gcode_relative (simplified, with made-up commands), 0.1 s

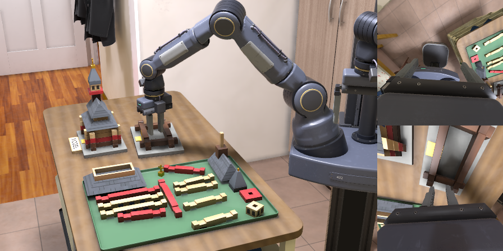R 64 -686 87, 0 0 -100, -75 66 0, 28. L 373 -57 319, 0 0 -100, 0 -100 0, 110. Base. Camera 1584 -170 838, -88 -23 -42, -25 97 -1

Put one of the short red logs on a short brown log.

T1 G91 G1 X11.0 Y11.8 Z-0.4 A0.2 B-0.1 C4.0 S28.1
